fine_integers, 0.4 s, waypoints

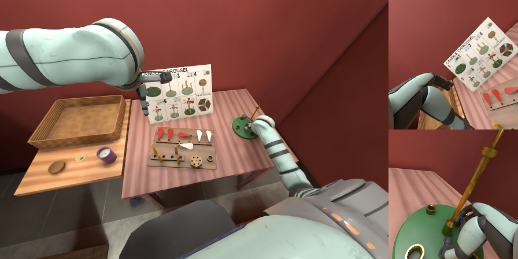R 454 -512 28, 38 12 -92, 29 -96 0, 19, tips 14 17 90, 15 61 92, 5 36 59. L 467 -2 335, 0 0 -100, -100 0 0, 81, tips 13 10 103, 18 -89 104, 3 -90 105. Camera 129 -30 606, 55 -24 -80, -35 -94 4
45379,-51235,2757,-29861,-4515,-6236,1921,1391,1678,9038,1457,6125,9152,533,3592,5854,46652,-222,33546,-22211,22217,31,8060,1269,1031,10332,1783,-8903,10426,343,-8952,10525

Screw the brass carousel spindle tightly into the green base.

45594,-51341,2805,-25701,-13307,-5384,1954,1377,1668,9085,1464,6163,9128,534,3642,6180,46733,-232,33497,-22214,22216,21,8060,1269,1031,10332,1783,-8903,10426,343,-8953,10525
